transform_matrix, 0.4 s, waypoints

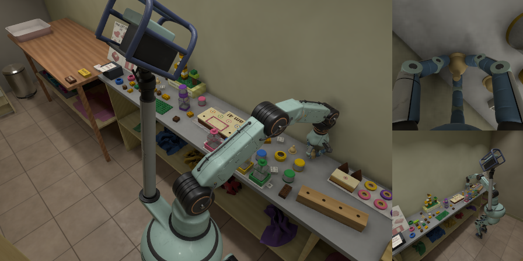R 612 -120 24, 3 0 -100, -50 86 -1, 29, tips 0 -23 146, 19 11 146, -20 11 147. Base. Camera -363 -451 1001, 46 58 -67, 76 -65 -5
matrix: -0.863 -0.503 0.033 0.612 -0.504 0.864 0.004 -0.120 -0.030 -0.013 -0.999 0.024; gripper: 0.029; thumb: 0.000 -0.023 0.146; index: 0.019 0.011 0.146; middle: -0.020 0.011 0.147
base: 0.000 0.000 0.000

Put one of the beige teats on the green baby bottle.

matrix: -0.863 -0.503 0.033 0.578 -0.503 0.864 0.004 -0.111 -0.030 -0.013 -0.999 0.078; gripper: 0.028; index: 0.018 0.010 0.147; middle: -0.019 0.011 0.146
